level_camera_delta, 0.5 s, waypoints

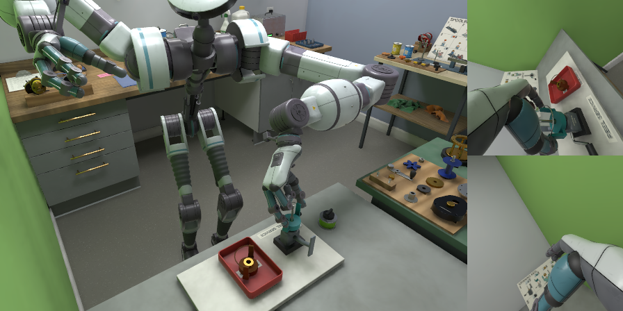R -263 218 623, 89 38 -26, -20 -19 -96, 119, tips 21 -14 152, 30 130 154, 6 130 155. L 152 593 646, 41 86 -32, 61 0 79, 46, tips 22 -11 154, 22 -101 154, 9 -56 79. Base. Camera 735, 0 54 84, 100 0 0

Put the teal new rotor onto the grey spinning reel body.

R500500500500500500500t500500500m500500500 L500514500500501500484t500490499i501509499m500501501 B500500500
